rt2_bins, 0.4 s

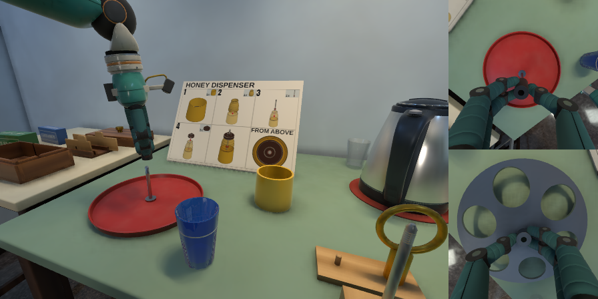R 481 -544 50, 4 8 -100, 86 -51 -1, 14, tips 0 -17 144, 12 14 146, -12 13 146. L 514 324 129, 7 -8 -99, -72 -70 0, 11, tips 0 14 144, 12 -14 146, -12 -13 146. Base. Head 20 18. Camera 191 32 255, 89 32 -31, 34 -94 0

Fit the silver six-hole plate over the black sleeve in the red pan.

0 128 128 128 128 128 128 255 128 128 128 128 128 128 128 128 128 127 129 124 134 126 128 255 128 132 130 128 126 129 128 125 130 128 128 128 128 128
